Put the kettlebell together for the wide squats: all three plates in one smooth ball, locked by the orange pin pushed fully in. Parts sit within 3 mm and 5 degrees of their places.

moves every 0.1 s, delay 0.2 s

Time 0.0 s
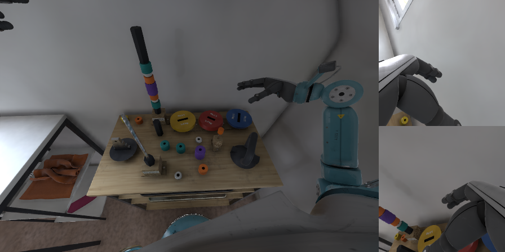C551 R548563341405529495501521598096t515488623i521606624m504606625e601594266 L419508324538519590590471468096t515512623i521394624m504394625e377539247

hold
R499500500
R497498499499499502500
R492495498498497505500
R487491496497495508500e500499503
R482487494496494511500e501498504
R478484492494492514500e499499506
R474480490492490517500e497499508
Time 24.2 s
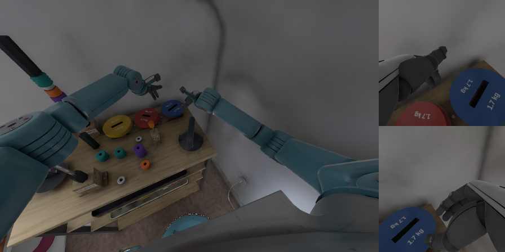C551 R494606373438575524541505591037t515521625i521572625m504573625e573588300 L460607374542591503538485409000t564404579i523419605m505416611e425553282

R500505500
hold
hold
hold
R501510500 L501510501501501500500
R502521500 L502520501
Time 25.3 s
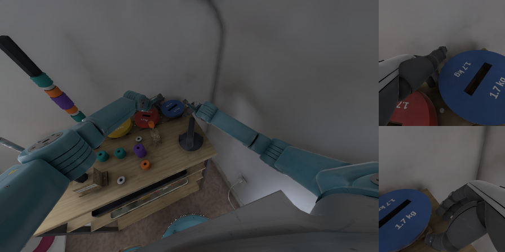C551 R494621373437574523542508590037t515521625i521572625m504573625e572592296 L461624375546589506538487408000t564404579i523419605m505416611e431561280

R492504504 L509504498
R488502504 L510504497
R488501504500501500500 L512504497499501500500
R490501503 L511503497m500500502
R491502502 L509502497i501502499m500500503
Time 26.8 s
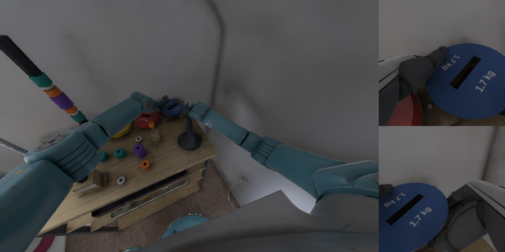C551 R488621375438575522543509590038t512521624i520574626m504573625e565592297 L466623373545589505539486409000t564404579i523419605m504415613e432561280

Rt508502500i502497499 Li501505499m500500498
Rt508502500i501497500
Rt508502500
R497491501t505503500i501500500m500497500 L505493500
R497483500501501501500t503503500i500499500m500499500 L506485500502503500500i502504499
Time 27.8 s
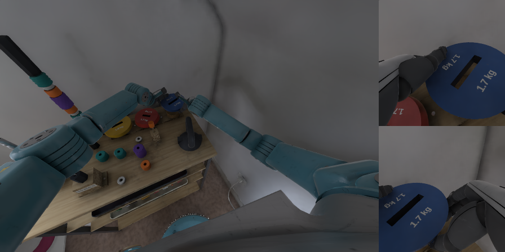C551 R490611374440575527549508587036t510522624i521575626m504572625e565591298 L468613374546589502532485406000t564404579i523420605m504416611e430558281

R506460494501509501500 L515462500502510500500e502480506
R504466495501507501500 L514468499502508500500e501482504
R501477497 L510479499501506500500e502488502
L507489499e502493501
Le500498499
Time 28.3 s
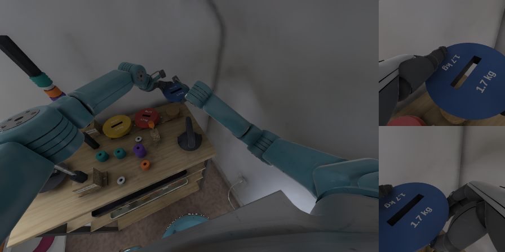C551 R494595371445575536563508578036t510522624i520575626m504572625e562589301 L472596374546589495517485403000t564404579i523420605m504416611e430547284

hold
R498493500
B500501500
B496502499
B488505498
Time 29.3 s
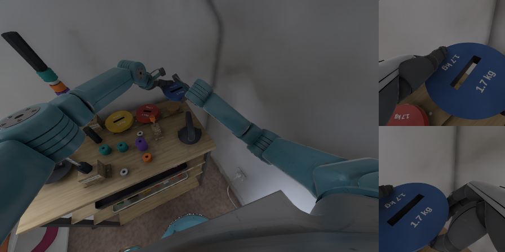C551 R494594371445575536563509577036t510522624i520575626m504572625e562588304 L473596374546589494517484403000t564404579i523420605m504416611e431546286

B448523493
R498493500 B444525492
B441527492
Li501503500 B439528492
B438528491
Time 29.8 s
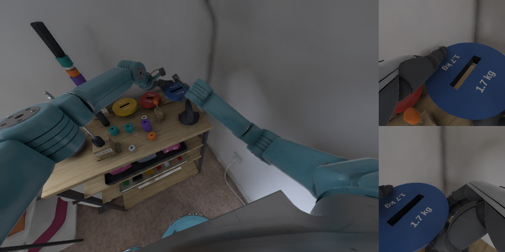C551 R494594371445575536563509577036t510522624i520575626m504572625e562588302 L473596374546589494517484403000t564404579i523420605m504416611e431546284

B439527491
Li502504499 B441527491
B443526492
B447524493
B452521493
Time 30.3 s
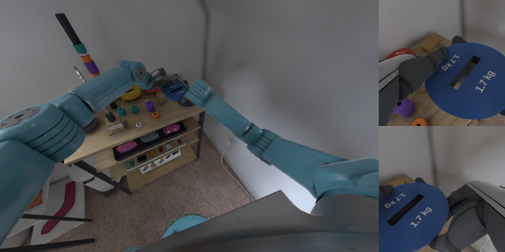C551 R494594371445575536563509577036t510522624i520575626m504572625e562588305 L473596374546589494517485403000t564404579i523419605m504416611e431546287

B458519494
B464516495
B471513496
B478510497
B486506498
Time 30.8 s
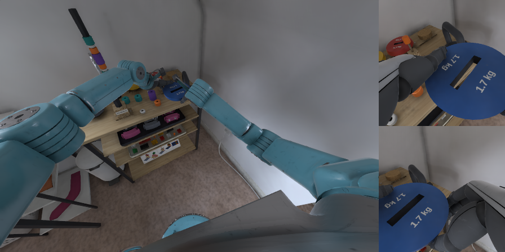C551 R494594371445575536563508577036t510522624i520575626m504572625e562588302 L473596374546589494517485403000t564404579i523419605m504416611e431546284

B494503500
B501505507
B506514520
Li501504498 B509525535
B510535548
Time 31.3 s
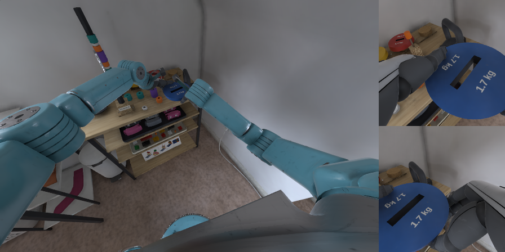C551 R494594371445575536563509577036t510522624i520575626m504572625e563588301 L472596374546589494517485403000t564404579i523419605m504416611e431546284

B512542559
B513547566
B514549569
Li502504500 B514549569
B513546565
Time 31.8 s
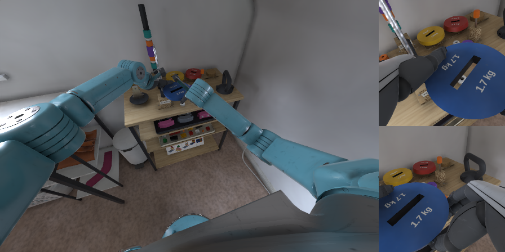C551 R494594371445575536563509577036t510522624i520575626m504572625e567588300 L473596374546589494517485403000t564404579i523419604m504416611e436546286

B511541557
B509533547
B507524534
B505514520
B503505505
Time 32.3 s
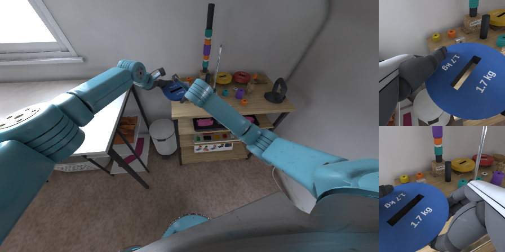C551 R494594371445575536563508577036t510522624i520575626m504572625e565588301 L473596374546588494517485403000t564404579i523419605m504416611e434546285

B508502493
B518506484
B529512477
Li501504499 B539517470
B547520464
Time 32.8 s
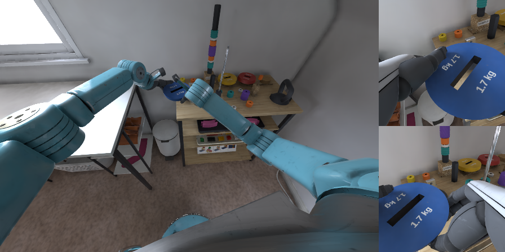C551 R494594371445575536563508577036t510522624i520575626m504572625e562588301 L472596374546589494517485403000t564404579i523420605m504416611e431546282

B553521459
B557522455
B559523453
B559523453
B558522455
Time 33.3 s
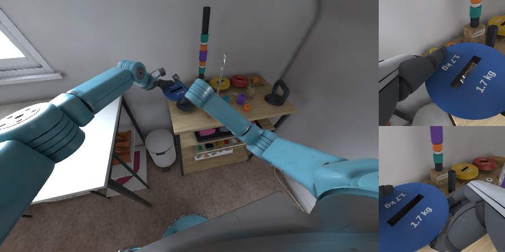C551 R494594371445575536563508577036t510522624i520575626m504572625e563588300 L473596374546589494517485403000t564404579i523420605m504416611e432546280

B554521458
B547519462
B539516468
B531512476
B521509484
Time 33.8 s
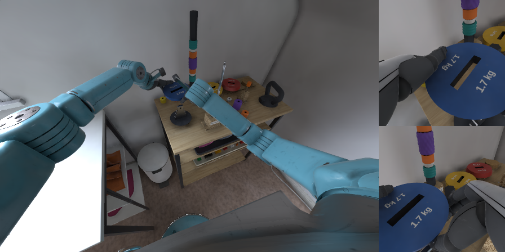C551 R494594371445575536563509577036t510522624i520575626m504572625e563588300 L473596374546589494517484403000t564404579i523420605m504416611e432546281

B510505492
hold
hold
hold
hold
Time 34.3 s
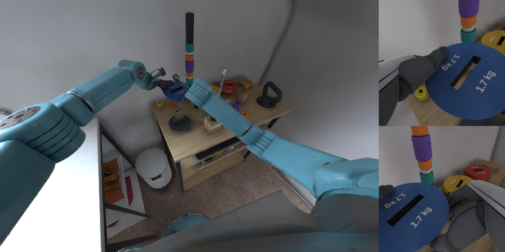C551 R494594371445575536563509577036t510522624i520575626m504572625e562588302 L473596374546589494517485403000t564404579i523420605m504416611e431546284

hold
hold
R498485493501502500500 L505487493502504500500i501503500
R498480485500504500500 L505482486501506500500
R498486474500506500500 L506489478501508500500
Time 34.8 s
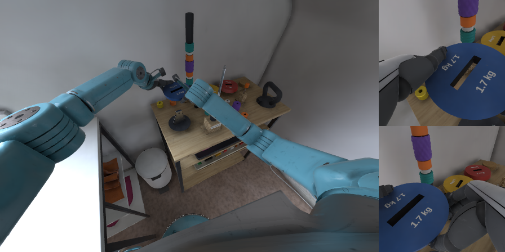C551 R494594371445575536563509577036t510522624i520575626m504572625e562588302 L473596374546589494516484403000t564404579i523420605m504416611e431546284

R499500467499507500500 L508502472500509500500
R500508467499507500500 L508510470500509500500i502504499
R500509470499506501500e498510489 L507511472500508500500
R499509474500505501500 L507510476500507499500
R499507480500504500500 L507508480501506499500
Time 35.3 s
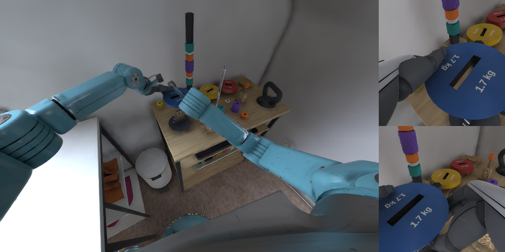C551 R495595357450577540572510569036t510522624i520575626m504572625e559592298 L474597362545588487505482402000t564404579i523419605m504416611e419547281

R499502489 L506503488
L505498494501503500500i501504498
hold
L505494498502502500500
hold
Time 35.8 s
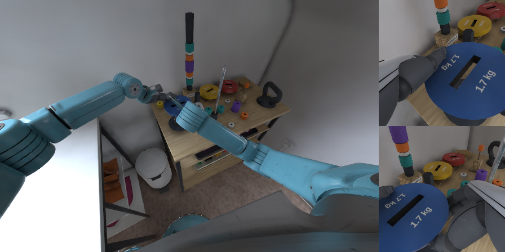C551 R495599349452577542575511566036t510522624i520575626m504572625e559596293 L475602356544588483500480402000t564404579i523419604m504416611e414551278

hold
R498500501 L504501498
R498506501501499501500 L503506498502501500500i502504500
R498510501 L504509498
R498508501 L504508498
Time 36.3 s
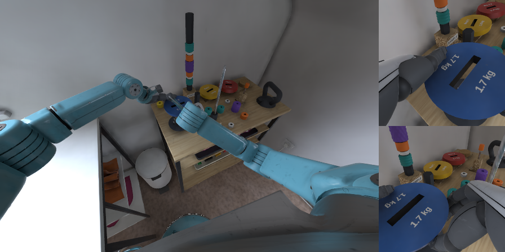C551 R495600349452577542575511566036t510522624i520575626m504572625e559596293 L475603356544588483500481402000t564404579i523420604m504416611e414551278

R499508501 L504509498e501502500
R499508501 L504510498
R499508501 L505509498
R498507501 L505509498
R498502501
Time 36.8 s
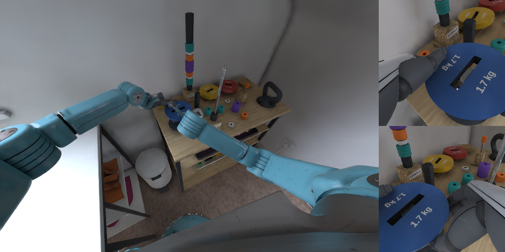C551 R495608349452577541574511566036t510522624i520575626m504572625e561598290 L474610356544588483501481402000t564404579i523420605m504416611e415554278

L504498498
hold
hold
R498502502t505501500e502498502 L505503498
R499509502500499501500t505500500i501498500m500501500 L505510498501502500500
R499511501t505498500m500502500 L505513498
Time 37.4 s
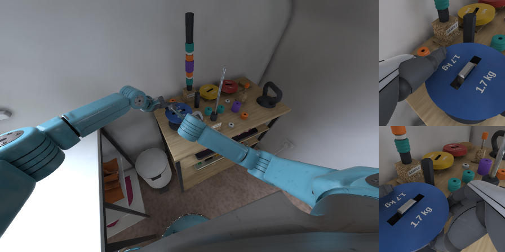C551 R495611349452577541574511566036t510522624i520575626m504572625e562599288 L474613356544588483501481402000t564404579i523420605m504416611e416556278

R498508501i501499500 L505509499i501503499
R498505501t506498501i501498500 L504506498
R499502501t507499501 L504504499
R502500499t508499501 L501503501502501500500
R504499496t509500500i502497499 L498502503i501504499
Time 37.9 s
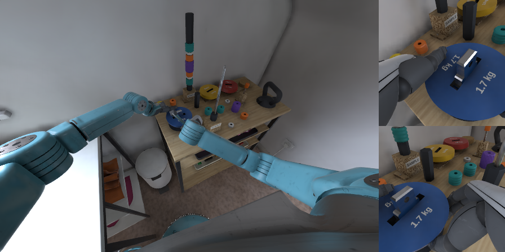C551 R495618349451578540574512566040t510520624i520576626m504574625e564600286 L475620356544588482501480402000t564404579i523419605m504416611e419560277

R504498496t508501500 L497502503
R502497498t507502500 L497501502
R501497499501501500500t507503500 L496499503501500500500
R501497500t507504500i500496500 L496499503i500500499
R500497500t502505499i500498500m500499500 L496499502
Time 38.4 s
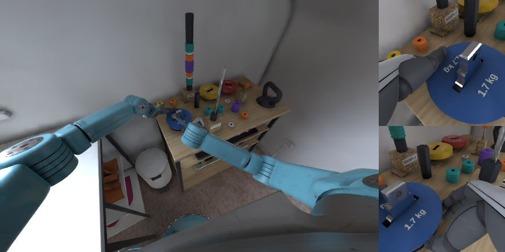C551 R497620348451577540574512567043t514517625i522575625m504574625e566601285 L473624357544588482500480402000t564404579i524422605m505416611e420561277

R500498500500500501500t500504499 L496500502
R501499499i500499500 L496500502i500500499
R502500499500500500500t499502500 L496500503
R504502496 L494501504500499500500
R506501494 L492500505i500499499
